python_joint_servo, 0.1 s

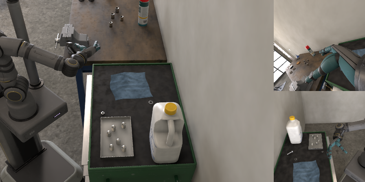R joints -47 -11 -15 120 80 77 -20, 205 331 259, -85 49 -17, 51 85 -8, 81, tips 13 -10 103, 18 89 104, 3 90 105. Torso joints 537. Camera 1107 -408 1099, -44 56 -71, 76 65 4
arm.servo_j([-0.817, -0.186, -0.269, 2.097, 1.401, 1.338, -0.351])
arm.gripper.move(0.081)
arm.move_thumb(0.013, -0.010, 0.103)
arm.move_index(0.018, 0.089, 0.104)
arm.move_middle(0.003, 0.090, 0.105)
torso.move(0.537)

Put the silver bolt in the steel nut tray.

arm.move_index(0.016, 0.089, 0.104)
arm.move_middle(0.003, 0.074, 0.104)
